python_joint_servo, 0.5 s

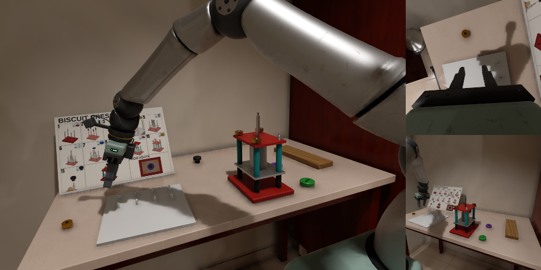R joints -31 47 7 77 13 41 128, 560 442 119, 7 35 -94, 98 -20 0, 40. Torso joints 518. Base. Camera -114 386 387, 92 -31 -24, -34 -94 -6
arm.servo_j([-0.547, 0.824, 0.129, 1.349, 0.229, 0.720, 2.237])
arm.gripper.move(0.040)
torso.move(0.518)
base.move(0.000, 0.000, 0.000)

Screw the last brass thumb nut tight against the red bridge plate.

arm.servo_j([-0.647, 1.100, 0.175, 0.954, 0.221, 0.817, 2.171])
